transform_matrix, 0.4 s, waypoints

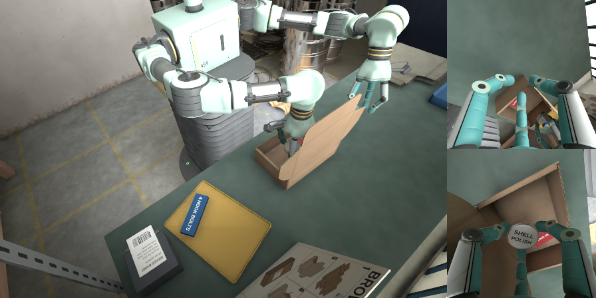R 562 -20 895, -1 0 -100, -56 83 0, 50, tips 0 -31 147, 30 18 147, -29 17 147. L 618 241 944, 26 -24 -94, 95 -13 29, 29, tips 0 23 146, 20 -11 147, -20 -11 147. Base. Camera 838 -431 1503, -54 31 -78, 59 80 -10
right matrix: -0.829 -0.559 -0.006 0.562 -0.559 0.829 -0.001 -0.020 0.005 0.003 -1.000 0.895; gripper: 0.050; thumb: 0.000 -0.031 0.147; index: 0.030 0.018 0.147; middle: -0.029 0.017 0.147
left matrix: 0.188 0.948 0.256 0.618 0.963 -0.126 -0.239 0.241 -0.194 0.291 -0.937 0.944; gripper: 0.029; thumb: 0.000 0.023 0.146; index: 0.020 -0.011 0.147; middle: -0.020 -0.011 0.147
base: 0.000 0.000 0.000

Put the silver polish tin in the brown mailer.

right matrix: -0.873 -0.488 0.005 0.574 -0.488 0.873 0.002 0.027 -0.005 -0.001 -1.000 0.883; gripper: 0.035; thumb: 0.000 -0.022 0.144; index: 0.018 0.010 0.143; middle: -0.017 0.010 0.143
left matrix: 0.188 0.948 0.256 0.618 0.963 -0.127 -0.238 0.242 -0.193 0.291 -0.937 0.943; thumb: 0.000 0.022 0.146; index: 0.020 -0.012 0.147; middle: -0.020 -0.011 0.146
